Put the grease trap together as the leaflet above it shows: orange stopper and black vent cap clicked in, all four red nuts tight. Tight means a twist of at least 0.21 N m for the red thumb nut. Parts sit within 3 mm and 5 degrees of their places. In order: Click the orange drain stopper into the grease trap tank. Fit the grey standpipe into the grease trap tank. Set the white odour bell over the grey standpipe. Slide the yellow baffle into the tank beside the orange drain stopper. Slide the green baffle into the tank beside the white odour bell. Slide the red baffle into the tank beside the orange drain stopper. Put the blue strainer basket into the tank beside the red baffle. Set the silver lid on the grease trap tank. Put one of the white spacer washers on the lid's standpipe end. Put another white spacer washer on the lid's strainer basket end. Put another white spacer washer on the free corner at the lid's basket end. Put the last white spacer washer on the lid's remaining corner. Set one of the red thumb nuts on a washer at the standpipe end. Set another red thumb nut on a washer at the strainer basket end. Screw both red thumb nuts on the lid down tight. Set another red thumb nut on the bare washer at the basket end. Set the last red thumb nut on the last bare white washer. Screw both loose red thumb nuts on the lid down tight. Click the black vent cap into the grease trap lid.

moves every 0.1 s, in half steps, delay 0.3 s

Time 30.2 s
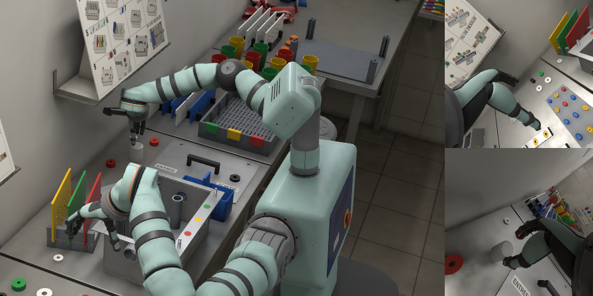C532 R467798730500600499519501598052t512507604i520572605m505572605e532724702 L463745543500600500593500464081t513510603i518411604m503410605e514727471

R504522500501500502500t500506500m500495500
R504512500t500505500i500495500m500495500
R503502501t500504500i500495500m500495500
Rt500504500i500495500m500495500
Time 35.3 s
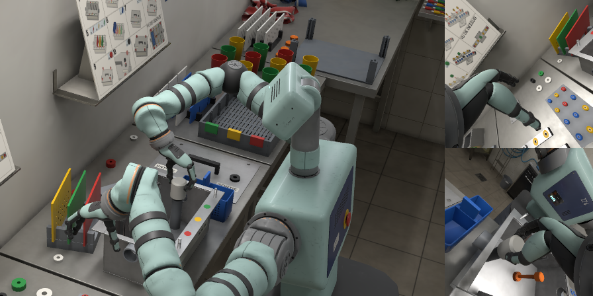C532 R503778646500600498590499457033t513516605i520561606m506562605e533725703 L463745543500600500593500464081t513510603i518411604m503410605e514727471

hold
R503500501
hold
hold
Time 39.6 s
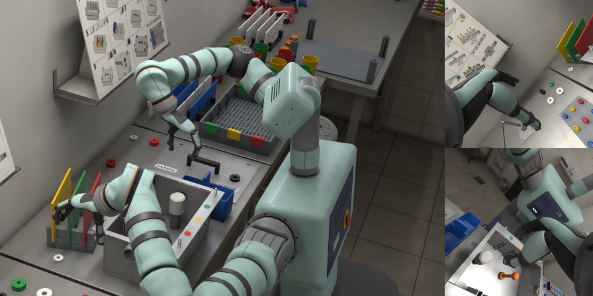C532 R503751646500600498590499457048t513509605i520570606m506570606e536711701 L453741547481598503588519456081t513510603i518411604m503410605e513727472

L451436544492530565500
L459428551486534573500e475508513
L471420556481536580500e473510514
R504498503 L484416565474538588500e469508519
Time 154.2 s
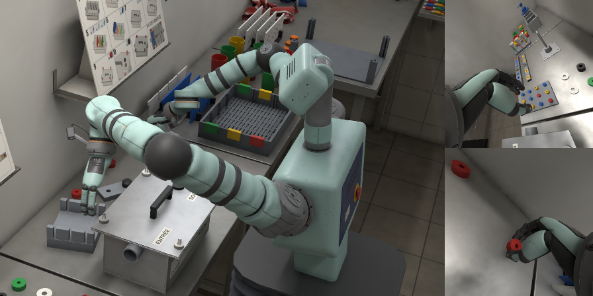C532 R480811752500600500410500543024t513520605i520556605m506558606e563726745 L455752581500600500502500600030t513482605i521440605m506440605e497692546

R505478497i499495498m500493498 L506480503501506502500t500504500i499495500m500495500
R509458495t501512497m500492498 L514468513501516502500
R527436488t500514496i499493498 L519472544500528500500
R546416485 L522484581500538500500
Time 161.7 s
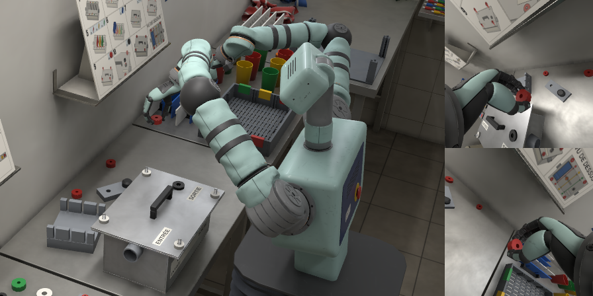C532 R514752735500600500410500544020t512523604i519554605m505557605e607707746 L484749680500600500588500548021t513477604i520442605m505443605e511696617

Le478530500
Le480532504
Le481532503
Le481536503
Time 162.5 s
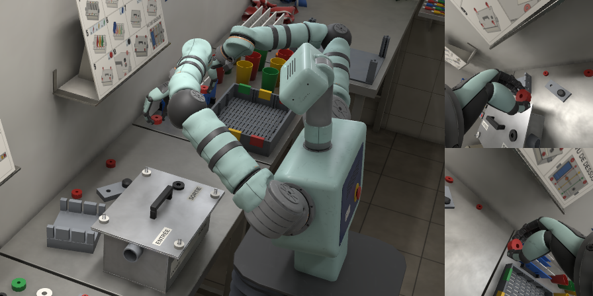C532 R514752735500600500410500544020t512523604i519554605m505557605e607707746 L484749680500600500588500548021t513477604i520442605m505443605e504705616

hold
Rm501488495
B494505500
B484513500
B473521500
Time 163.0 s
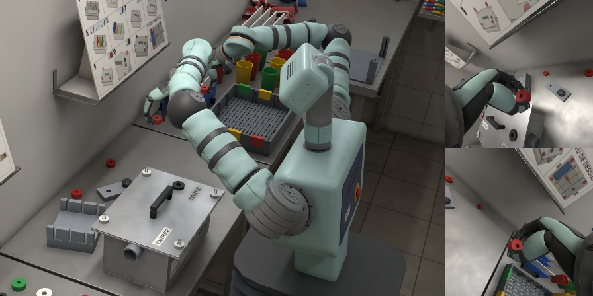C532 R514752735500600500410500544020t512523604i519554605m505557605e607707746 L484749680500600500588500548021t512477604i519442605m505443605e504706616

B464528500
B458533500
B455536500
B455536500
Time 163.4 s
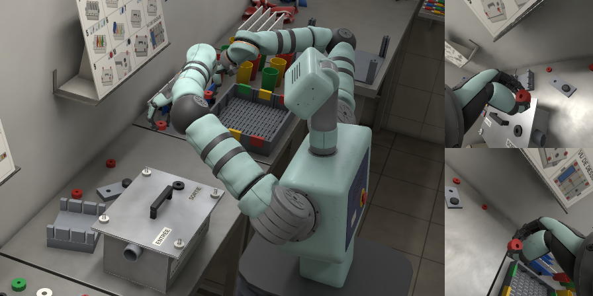C532 R521752723500600500410501544020t512523604i520554605m506557605e614707734 L491749669500600500588500548021t512477604i519442605m505443605e510705603

B458533500
B464528500
B473521500
B483514500
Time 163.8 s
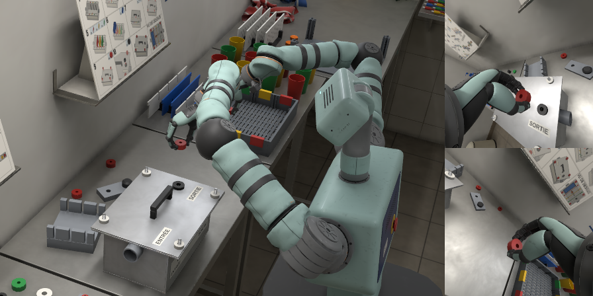C532 R534751700500600500410500544020t512523604i520554605m506557605e627707713 L504749646500600500588500548021t512477604i519442605m505443605e524706583

hold
hold
hold
hold
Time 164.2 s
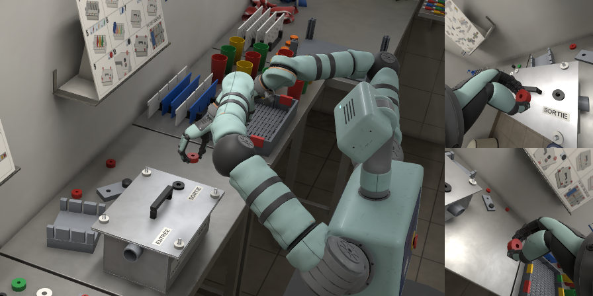C532 R540751691500600500410500544020t512523604i520554605m506557605e632707704 L510749636499600501588500548021t512477604i519442605m505443605e529706574

hold
hold
hold
hold
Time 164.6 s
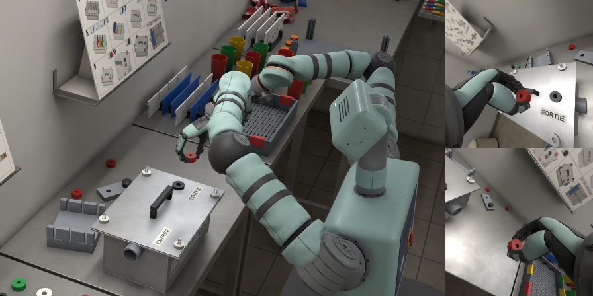C532 R539752693500600500410501544020t512523604i520554605m506557605e632708704 L509749638500600500588500548021t512477604i519442605m505443605e529705574

hold
Rt503519494m499489495
L503492496
L503476494
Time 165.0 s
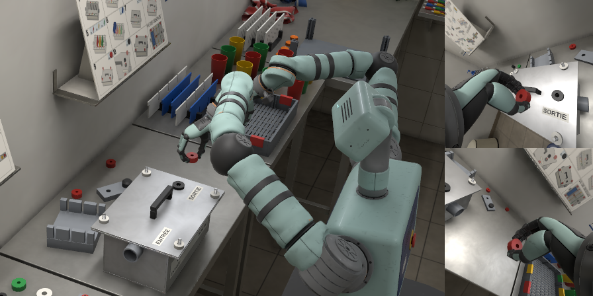C532 R539752692500600500410500544020t512523604i520554605m506557605e632707704 L509749637500600500588500548021t512477604i519442605m505443605e529706574

L502460495e521472505
L501440497e533458503
L503428496e539454506
L503438496e537462505
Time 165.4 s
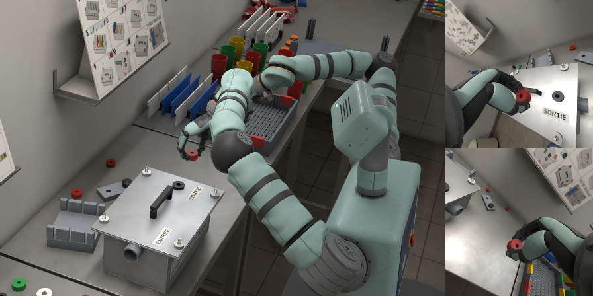C532 R539752692500600500410500544020t514522605i520554605m506556604e632707704 L509746637500600500588500548021t512477604i519442605m505443605e530704574

Rt500519494m499490496 L501456497
L501476497
hold
hold
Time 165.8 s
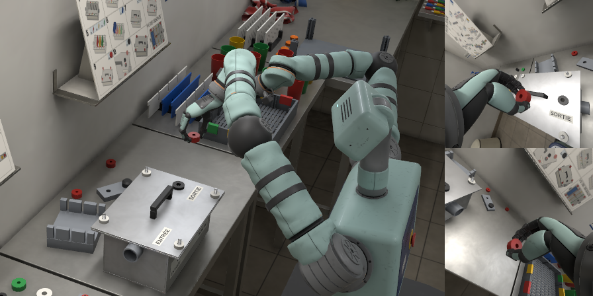C532 R539752692500600500410500544020t514522605i520554605m506556604e632707704 L509732638500600500588500548021t512477604i519442605m505443605e538693574

hold
L502496495
L497490486
L482480466500496500500
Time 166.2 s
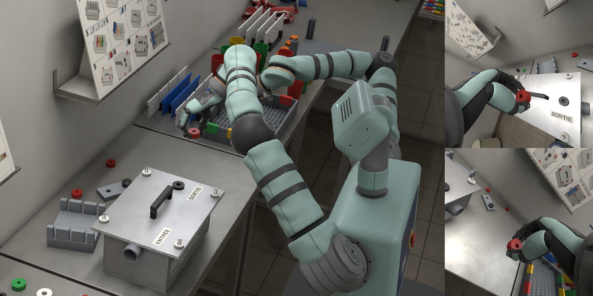C532 R539752692500600500410500544020t514522605i520554605m505556604e632707704 L509732638500600500588500548021t512477604i519442605m505443605e539693574

Rt499519494 L464470440500492500500t503482494m501509497
L449462412500488500500
L441460384500486500500
L442464361500482500500e474458391
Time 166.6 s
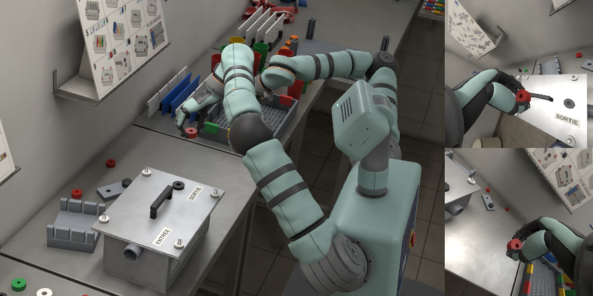C532 R539752692500600500410500544020t514522605i520554605m505556604e632707704 L506729633500600500587500550021t512477604i519442605m505443605e537692571

L450472341500480500500e483460373
L463486327497480499500e488472362
L478504326497480499500e496484360
L494520334497480499500e507494363
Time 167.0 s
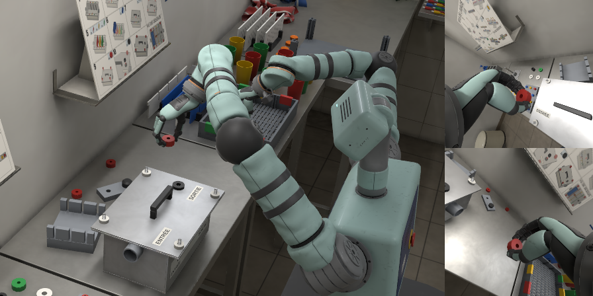C532 R539752692500600500410500544020t513522604i520554605m505557604e632707704 L492721602499600501579500561022t513477604i520442605m506443605e530681543

L511532349499482498500e513504375
L521536373499486498500e517512394
L524534404497490499500e517516421
L521526437497494499500e512514451
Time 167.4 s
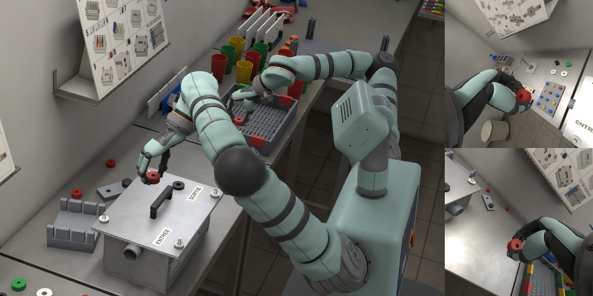C532 R539752692500600500410500544020t513522604i520554605m505557604e632708704 L489724570500600501570500571022t513477604i520442605m506443605e530679519

L513514468497496499500e506506477
L506504490
L504500498
hold
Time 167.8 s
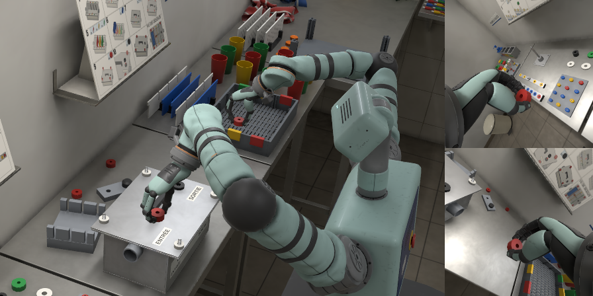C532 R539752692500600500410500544020t513522604i520554605m505557604e632708704 L494731551500600500566500575022t513477604i520442605m506443605e534682498

hold
R498498483500512500500 L505496502500494500500
R492500463500528500500 L510498511500488500500
R485510442500544500500 L515518524500472500500
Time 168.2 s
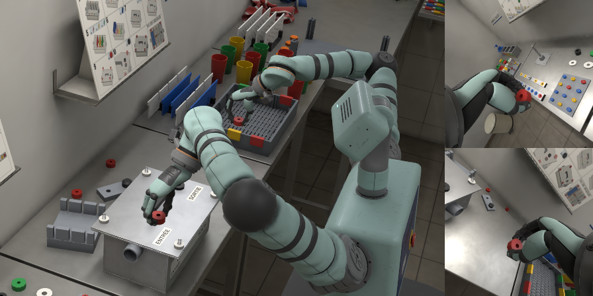C532 R539752692500600500410500544020t513522604i520554605m505557604e632707704 L494732551500600500565500576022t513477604i520442605m506443605e534682498

R479518425500558500500 L518538534500454500500
R477520417500564500500 L519548540500444500500
R477516413500566500500 L520550542503438501500
R480510415500566500500 L520544537503436501500
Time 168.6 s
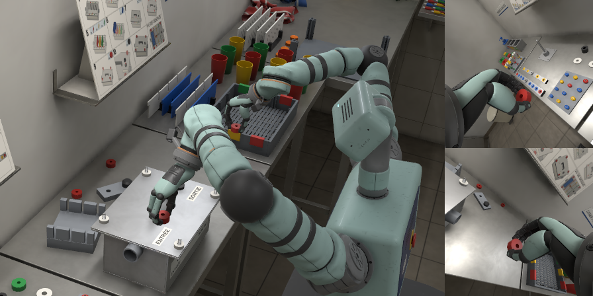C532 R536754681500600500429501570020t513522604i520554605m505557604e617700701 L497736556500600499547501588022t513477604i520442605m506443605e530682507

R484506418500566500500 L519538533500436500500
R487504423500566500500 L519536531500436500500e469534548
R486506431500564500500 L515532533500438500500e470538538
R487506437500564500500 L514528531502436499500e469544527
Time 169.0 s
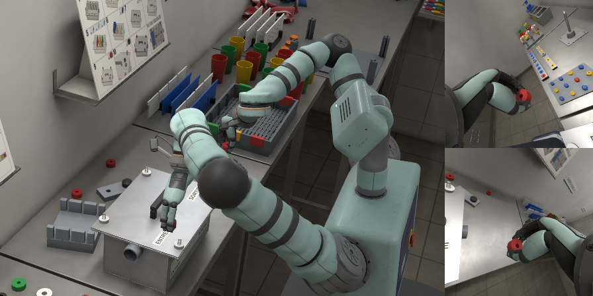C532 R531758662501600500473500596020t513522604i520554605m505557604e590691688 L501747565500600499500501600022t513477604i520442605m506443605e521688521

R491508444500566500500 L513528529502436499500e474540523
R491512448500566500500 L510524527501436502500
R494514454500562500500 L510520527501436502500
R497518465500550500500 L510520527500436500500
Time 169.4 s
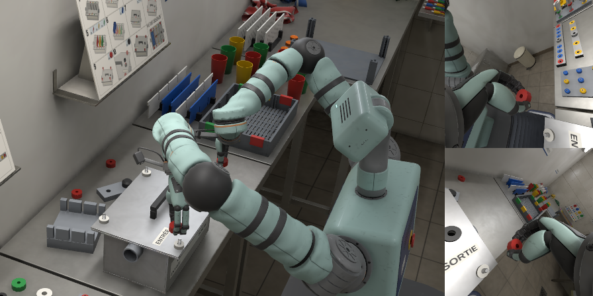C532 R528760648501600500523500597020t513522604i520554605m505557604e573692673 L504754572501600500453501588022t513477604i520442605m506443605e515696527

R498518479500536500500 L509518525500436500500
R501512488498520501500 L510516524500436500500
R503502496499508503500 L509516522500436500500
R504498500 L507514521500436500500
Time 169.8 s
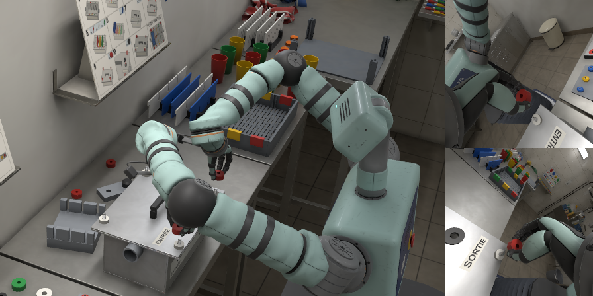C532 R526764640501600500559499581020t513522604i520554605m505557604e564698666 L505759578500600499417501555022t513477604i520442605m506443605e509708526

R503498501500500500500t499519494m500490497 L505512518501436502500
R502498499 L506512515501446502500e490548473
L504510512500462500500e494538480
L501506506500476500500e497518490
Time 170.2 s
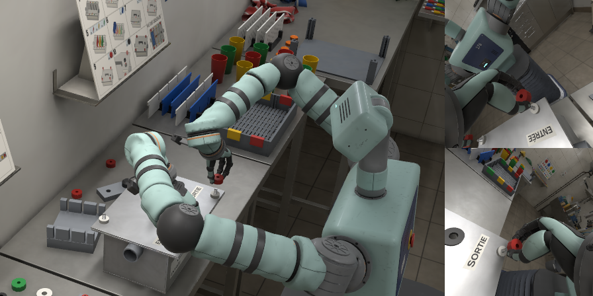C532 R526765640500600500562500578020t513522604i520554605m506557605e563699667 L506763583500600499400500509022t513477604i520442605m506443605e506718521

L504502503
L503500501502496499500
L503498501
hold
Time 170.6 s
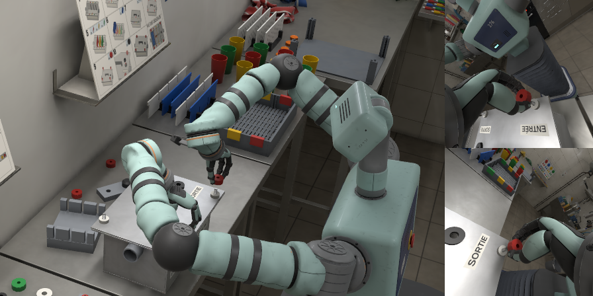C532 R526765639500600500562500579020t511523604i520554605m506557605e563699667 L506765585500600499401500489022t513477604i520442605m506443605e505723517

Rt502518494m499488495
hold
hold
hold
hold
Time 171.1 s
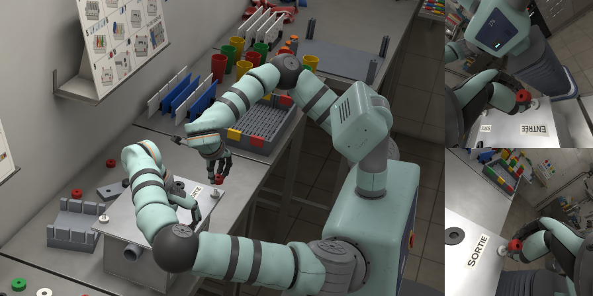C532 R526765639500600500562500579020t511523604i520554605m506557605e563699667 L506765585501600500401501488022t513477604i520442605m506443605e505724517

R504498503 L505496502
hold
Rt503519494i499492497m500489496
hold
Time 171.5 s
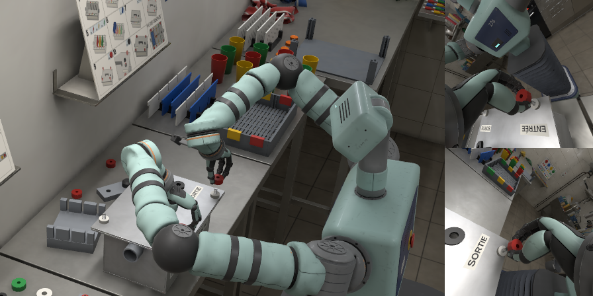C532 R526765640500600500562500579020t512522604i520554605m505557605e563699667 L506765585501600500401501488022t513477604i520442605m506443605e505724517

hold
R503508501497500499500 L501510502
R501518502494500497500 L500520504504500500500
R500520504494500497500 L501522506
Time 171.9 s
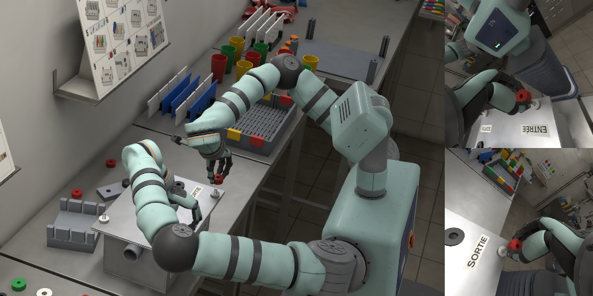C532 R526765640500600500562500579020t513522604i520554605m506557605e563699667 L506765585501600500401501488022t513477604i520442605m506443605e505724517

R502518504496500497500 L502520504504500498500
R503516501 L501518502
R502512499 L502514499
R502504499
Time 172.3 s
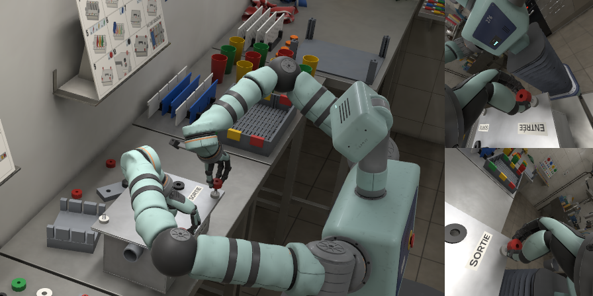C532 R526770640503600496562501579020t513522604i520554605m506557605e562703668 L506770586502600503401502488022t513477604i520442605m506443605e505727517

R503500501
hold
L502506499
hold
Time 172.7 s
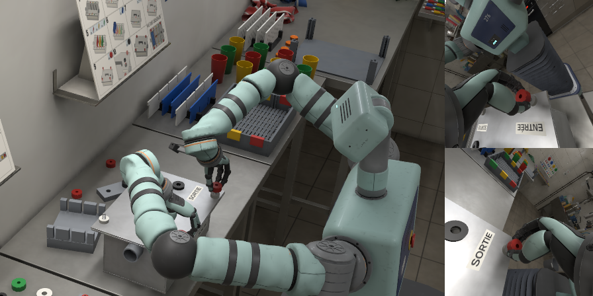C532 R526772640503600496562501579020t513522604i520554604m506556605e562704669 L506771586502600503401502488021t512477604i519443605m506443605e505728517

L502496499
L502488499
L502480499
L504476500
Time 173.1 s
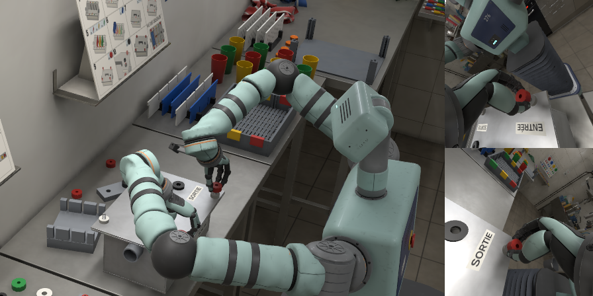C532 R526772640503600496562501579020t513522604i520554604m506557605e562704669 L506771586502600503401502488022t513477604i519443605m506443605e505728517

L504484500
L503492501
hold
hold
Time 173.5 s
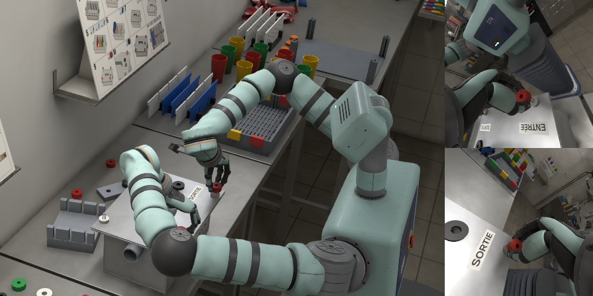C532 R526772640503600496562501579020t513522604i520554604m506556605e562704669 L506768586502600503401502488022t513477604i519443605m506443605e505726517

hold
L504508500
L504518500502500499500
L503520501
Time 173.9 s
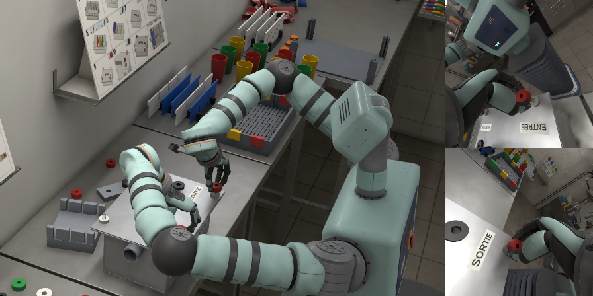C532 R526772640503600496562501579020t513522604i520554604m506557605e562704669 L506768586502600503401502488022t513477604i519443605m506443605e505726517

L503516501
L503508501
L502508499
hold
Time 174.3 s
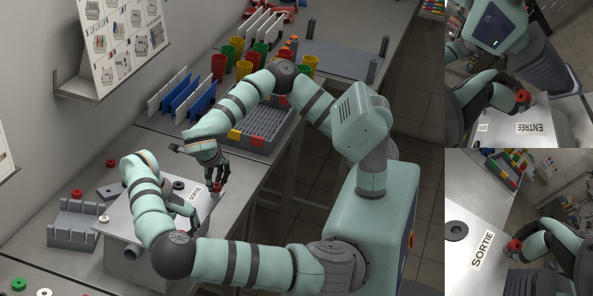C532 R526772640503600496562501579020t513522604i520554604m506556605e562704669 L506771586502600504401503488021t513477604i519443605m506443605e505728517

hold
L502496499
L502486499
L503480501
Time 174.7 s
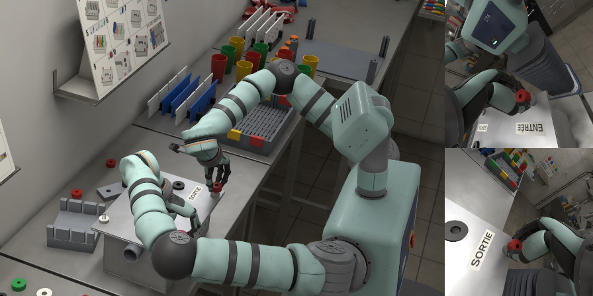C532 R526772640503600496562501579020t513522604i520554604m506556605e562704669 L506771586502600504401503488021t512477604i519443605m506443605e505728517

L503476501
L504484500
L504492500
hold
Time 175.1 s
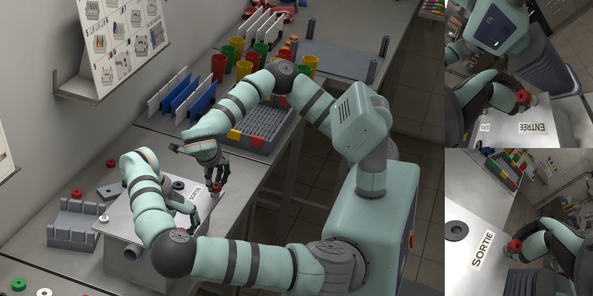C532 R526772640503600496562501579020t513522604i520554604m506557605e562704669 L506768586502600504401503488022t513477604i519443605m506443605e505726517

hold
L503508501502500499500
L504520500
L504522498
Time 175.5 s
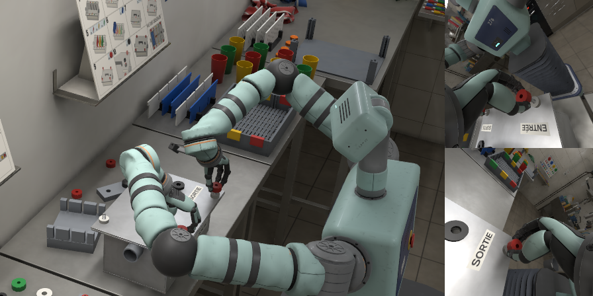C532 R526772640503600496562501579020t513522604i520554604m506557605e562704669 L506767586502600504401503488022t513477604i519443605m506443605e505726517

L504516498
L503508501
L503508501
hold
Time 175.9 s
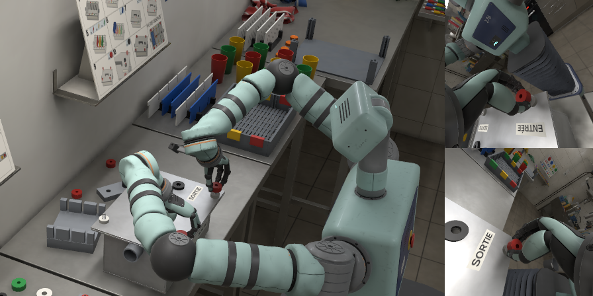C532 R526772640503600496562501579020t513522604i520554604m506556605e562704669 L506771586503600505401504488021t513477604i519443605m506443605e505728516

hold
L503498501
L503488501
L503480501
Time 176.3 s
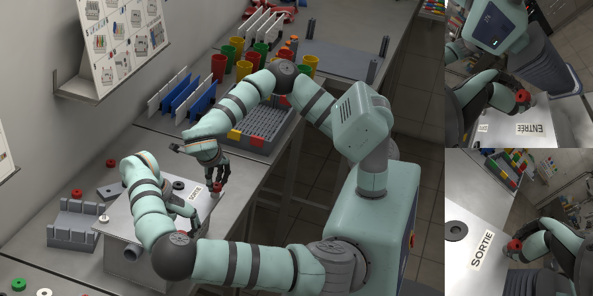C532 R526772640503600496562501579020t513522604i520554604m506556605e562704669 L506771586503600505401503488021t512477604i519443605m506443605e505728516

L503476501
L504484498
L504492498
L503496501
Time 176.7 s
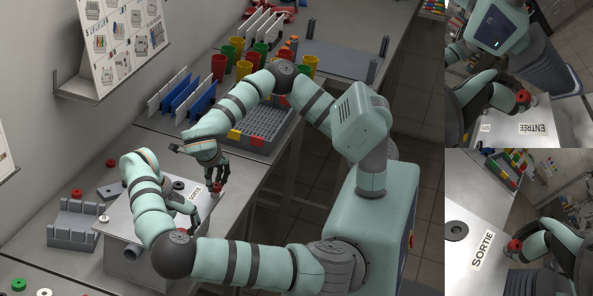C532 R526772640503600496562501579020t513522604i520554604m506556605e562704669 L506768586503600505401503488022t513477604i519443605m506443605e505727516

hold
Ri499493498m499489496
hold
L503498501
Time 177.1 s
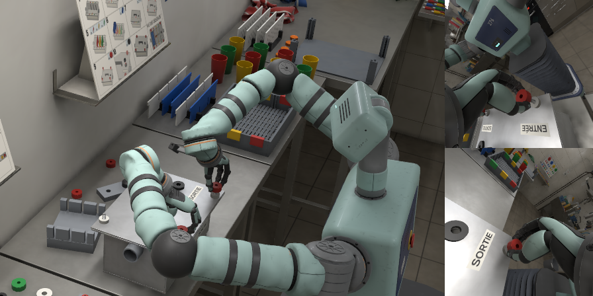C532 R526772640503600496562501579020t513522604i520554604m506556605e562704669 L506768586503600505401503488022t513477604i519443605m506443605e505726516

L503508501
L502518499
L502520499
L503516501
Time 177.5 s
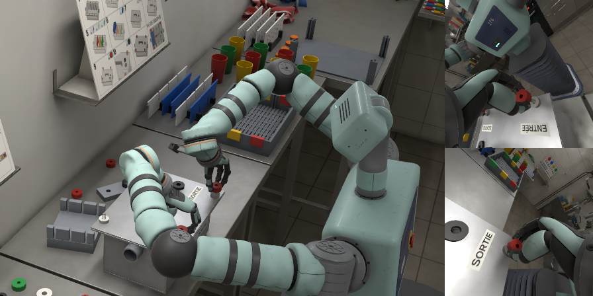C532 R526772640503600496562501579020t513522604i520554605m505556605e562704669 L506769586503600505401503488022t513477604i519443605m506443605e505727516

L503508501
hold
hold
hold
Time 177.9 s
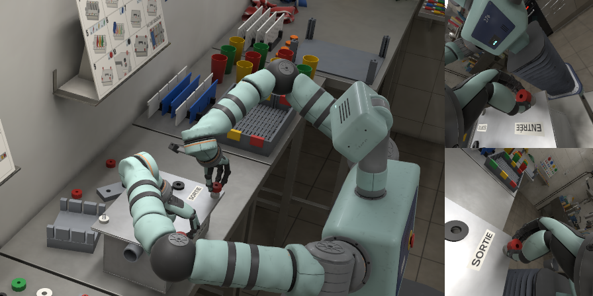C532 R526772640503600496562501579020t513522604i520554605m505557605e562704669 L506773586503600505401503488022t513477604i519443605m506443605e505729516

R503504501 L503504501
R503510501500508500500 L503508501500508500500
R503506501500546500500 L503506501500546500500
R504500503498586501500 L504504503500586500500
R505498504498602501500 L505502504498602501500
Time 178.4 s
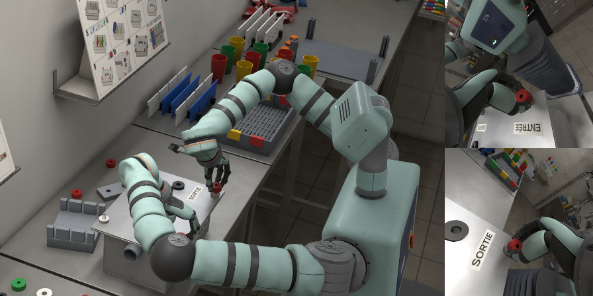C532 R526773640503600496562501578020t513522604i520554605m505556605e561705669 L506774586503600505401503489021t513477604i519443605m506443605e505729517

R506498503500606500500 L504502503498608501500
R506498503500606500500 L504502503500608500500
R506498503500606500500 L504502503500606500500
R507498501500608500500 L504502500498608501500t500482495m499508497
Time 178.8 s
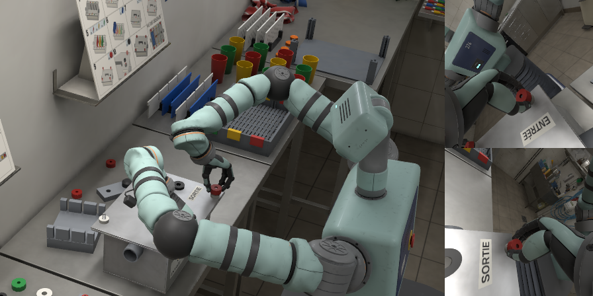C532 R526773640500600495597501525020t513522604i520554605m505557605e562715677 L506774586505600502414503550021t514477604i519443605m506444605e506718534

R507500501500608500500 L504502500499608503500
R504500500498606501500 L503502501500608500500
R504498500499606503500 L502502499500608500500
R504498498501608502500 L502502499500608500500
